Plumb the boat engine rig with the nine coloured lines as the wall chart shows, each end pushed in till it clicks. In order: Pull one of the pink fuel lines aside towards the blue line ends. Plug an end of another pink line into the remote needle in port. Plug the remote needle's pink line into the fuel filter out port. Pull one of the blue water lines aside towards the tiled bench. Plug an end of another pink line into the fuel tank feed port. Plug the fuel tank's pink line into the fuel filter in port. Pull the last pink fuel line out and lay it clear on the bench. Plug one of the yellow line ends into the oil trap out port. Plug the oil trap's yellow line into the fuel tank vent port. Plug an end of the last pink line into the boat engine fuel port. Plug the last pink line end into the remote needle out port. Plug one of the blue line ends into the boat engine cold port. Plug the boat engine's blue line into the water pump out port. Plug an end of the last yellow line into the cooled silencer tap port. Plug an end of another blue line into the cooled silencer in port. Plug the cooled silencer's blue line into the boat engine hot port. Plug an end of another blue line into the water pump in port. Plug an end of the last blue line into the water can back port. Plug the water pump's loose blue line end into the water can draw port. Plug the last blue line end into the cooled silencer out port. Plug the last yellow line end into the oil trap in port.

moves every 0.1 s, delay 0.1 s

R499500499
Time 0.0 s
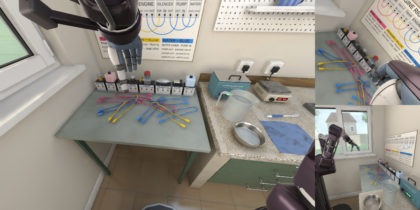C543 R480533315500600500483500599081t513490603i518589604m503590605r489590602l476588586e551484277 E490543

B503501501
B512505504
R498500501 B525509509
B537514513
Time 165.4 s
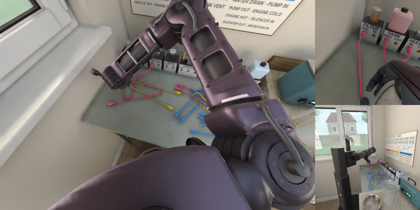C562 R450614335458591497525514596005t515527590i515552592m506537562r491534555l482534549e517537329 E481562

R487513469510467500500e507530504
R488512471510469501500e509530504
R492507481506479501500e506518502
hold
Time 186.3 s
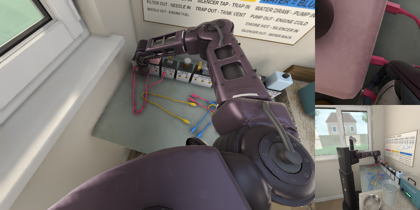C562 R473620377442556560544583466001t512531591i515551594m505538553r492537547l482535543e541550333 E481562

R500500500501500500500t504505497i502492495m500499504r500499501l500500502e499496500
R500499500t503499499i499498497m500498506r500499504l501497504e500496500
R501499500501500500500t502496500i497500497m500500505r500499505l501498506e500498500
R500499495502503499500m500500505e499499500
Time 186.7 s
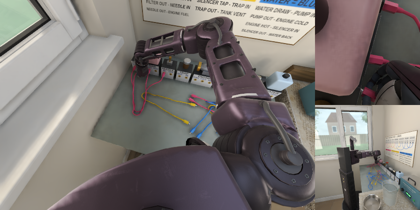C562 R472620375443556561544583465002t514530590i515552593m505536558r492535550l482533546e540549331 E481562

R498500490504506498500i500499498m500500505l500500503e496499500
R497500486505508497500t500499500i500498498r500500502e491496501
R495499487505508497500e488496501
R496500491504506497500r500500502
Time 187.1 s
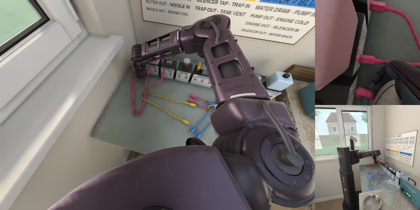C562 R472620372451554568544583466004t515527590i515552591m505536563r492535553l482533550e537547331 E481562

Rt500501500r500499502
Rt500504498i500497499m500500498r500499500l500500499
Rt500507497i501494498m500500497r500500498l500500498
Rt500499500i500501501m499500500r500500501l500500501
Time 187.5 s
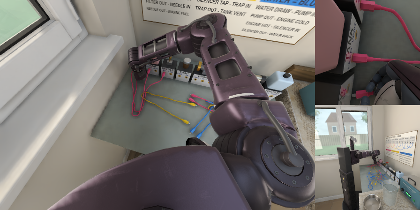C562 R471620371454553571544583466001t515530589i515550590m505536562r492534555l482533549e535547331 E481562

R500496495t500493502i499507502m500500501l500500501
R503490489
R506485484500496498500
R507484481500488492500
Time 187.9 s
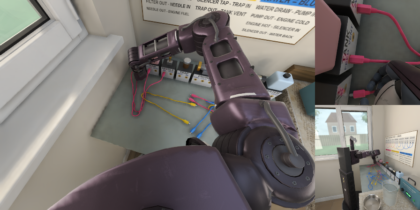C562 R473617368453554570545583467009t515524591i515555592m505536562r492534556l482533550e537544331 E481562

R506486482500480487500
R504489484501474484500
R502492486503471482500
R502495487504471482500
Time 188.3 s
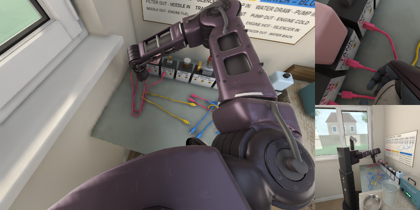C562 R474613361445563554569572487009t515524591i515555592m505536562r492534556l482533550e538538331 E481562

R501499489503471481500e489485498
R500503490501471480500e487487498
R500506491501472479500
R500508492501473478500
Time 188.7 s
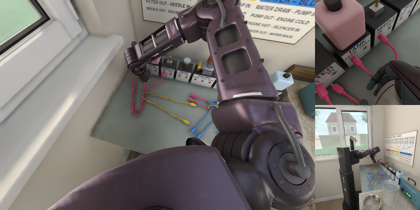C562 R475614356446577534584550520009t515524591i515555592m505536562r492534556l482533550e533533330 E481562

R499509492502474478500
R499509491503474477500
R499510490505474477500
R499510490508474477500
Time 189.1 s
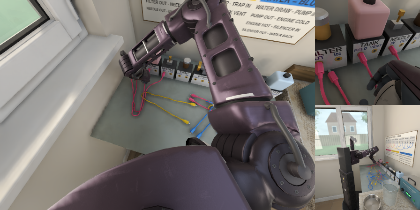C562 R476618353462590520582522553009t515524591i515555592m505536562r492534556l482533550e524533329 E481562

R499509491507479482500
R498504495504488490500
R499501498
hold
